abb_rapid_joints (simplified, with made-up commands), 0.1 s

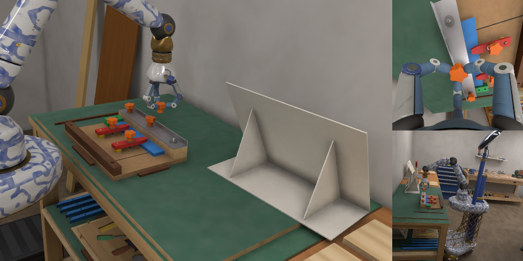R joints -2 26 -5 94 2 59 -137, 540 -22 153, 1 -1 -100, -68 73 -2, 29, tips 0 -23 131, 19 11 131, -19 11 132. Torso joints 531. Base. Camera -129 -1012 593, 59 71 -39, 79 -61 8
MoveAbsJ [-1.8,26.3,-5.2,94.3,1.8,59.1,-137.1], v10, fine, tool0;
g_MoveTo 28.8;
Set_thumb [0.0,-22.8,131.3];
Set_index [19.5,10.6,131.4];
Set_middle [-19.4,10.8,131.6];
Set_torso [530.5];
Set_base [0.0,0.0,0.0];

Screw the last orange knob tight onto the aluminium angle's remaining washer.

MoveAbsJ [-1.7,26.2,-5.2,94.3,1.9,59.1,-137.1], v200, fine, tool0;
g_MoveTo 13.8;
Set_thumb [0.0,-20.0,129.5];
Set_index [14.6,8.7,128.6];
Set_middle [-13.6,7.9,128.3];
Set_base [-1.7,-37.0,0.0];
